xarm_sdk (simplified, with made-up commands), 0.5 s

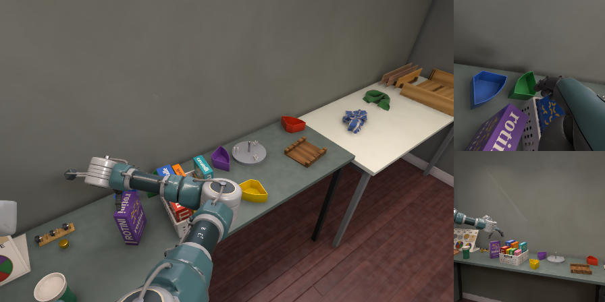R 607 -71 219, 0 1 -100, 96 -28 0, 96, tips 15 -24 116, 21 118 117, 4 118 118, -13 119 114, -27 113 96. Base. Camera -78 -241 921, 74 -20 -65, -26 -96 -1
arm.set_servo_cartesian([607.4, -70.7, 218.8, 179.9, -0.5, 74.0])
arm.set_gripper_position(850)
arm.move_thumb(15.3, -24.1, 115.8)
arm.move_index(21.3, 117.6, 117.1)
arm.move_middle(4.0, 118.1, 117.6)
arm.move_ring(-12.7, 118.8, 114.3)
arm.move_little(-27.4, 112.6, 96.1)
base.move(0.0, 0.0, 0.0)

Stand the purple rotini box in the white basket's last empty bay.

arm.set_servo_cartesian([598.8, -55.1, 216.6, 179.9, -0.4, 70.9])
arm.move_thumb(14.3, -24.4, 116.2)
arm.move_index(21.2, 117.5, 116.6)
arm.move_middle(4.0, 118.2, 117.6)
arm.move_ring(-12.0, 118.9, 114.0)
arm.move_little(-28.1, 115.4, 93.5)
